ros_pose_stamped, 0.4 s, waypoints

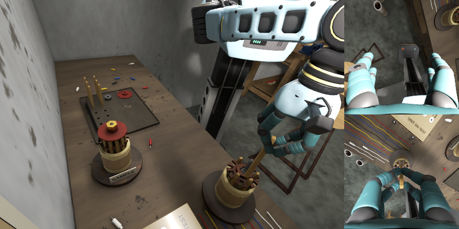R 614 -221 1155, 0 0 -100, -50 -87 0, 0, tips 19 -7 130, 19 6 130, -19 11 131, -19 -11 131. L 421 151 1259, 0 0 -100, 0 -100 0, 112, tips 19 66 131, 19 -66 131, -19 -66 131, -19 66 131. Base. Camera 819 -469 1390, -76 13 -63, 7 99 11
right_pose: {position: {x: 0.6137, y: -0.2208, z: 1.1551}, orientation: {x: 0.966, y: -0.259, z: 0.001, w: 0.001}}
right_gripper: {position: 0.0000}
right_thumb: {thumb_x: 0.0186, thumb_y: -0.0069, thumb_z: 0.1304}
right_index: {index_x: 0.0186, index_y: 0.0064, index_z: 0.1303}
right_middle: {middle_x: -0.0186, middle_y: 0.0111, middle_z: 0.1310}
right_ring: {ring_x: -0.0186, ring_y: -0.0114, ring_z: 0.1308}
left_pose: {position: {x: 0.4211, y: 0.1511, z: 1.2586}, orientation: {x: 1.000, y: 0.000, z: 0.002, w: 0.001}}
left_gripper: {position: 0.1117}
left_thumb: {thumb_x: 0.0186, thumb_y: 0.0661, thumb_z: 0.1310}
left_index: {index_x: 0.0186, index_y: -0.0661, index_z: 0.1310}
left_middle: {middle_x: -0.0186, middle_y: -0.0661, middle_z: 0.1310}
left_ring: {ring_x: -0.0186, ring_y: 0.0661, ring_z: 0.1310}
base: {forward: 0.0000, left: 0.0000, turn_left: 0.000}

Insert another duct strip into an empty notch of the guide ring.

right_pose: {position: {x: 0.6144, y: -0.2218, z: 1.0749}, orientation: {x: 0.966, y: -0.259, z: -0.004, w: 0.002}}
right_thumb: {thumb_x: 0.0186, thumb_y: -0.0053, thumb_z: 0.1297}
right_index: {index_x: 0.0186, index_y: 0.0032, index_z: 0.1288}
right_middle: {middle_x: -0.0186, middle_y: 0.0056, middle_z: 0.1287}
right_ring: {ring_x: -0.0186, ring_y: -0.0059, ring_z: 0.1285}
left_pose: {position: {x: 0.4212, y: 0.1512, z: 1.2585}, orientation: {x: 1.000, y: 0.000, z: 0.003, w: 0.001}}
